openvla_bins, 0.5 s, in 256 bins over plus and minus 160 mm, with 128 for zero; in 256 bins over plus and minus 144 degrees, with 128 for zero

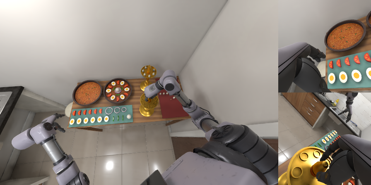R 76 45 680, -2 44 90, -94 31 -17, 11, tips 15 28 124, 22 65 125, 5 45 62, -12 43 55, -28 41 51. L -538 216 651, 6 46 89, 47 77 -43, 96, tips 15 12 123, 26 -105 124, 5 -106 125, -16 -106 122, -40 -102 103. Base. Camera 1744, 0 -43 -90

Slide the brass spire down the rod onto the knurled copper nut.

128 129 129 128 128 127 0 127 120 131 129 136 132 128 128 128 128 128 128 128 128 128 128 128 128 128 128 128 255 128 128 128 128 128 128 128 128 128 128 128 128 128 128 128 128 128 128
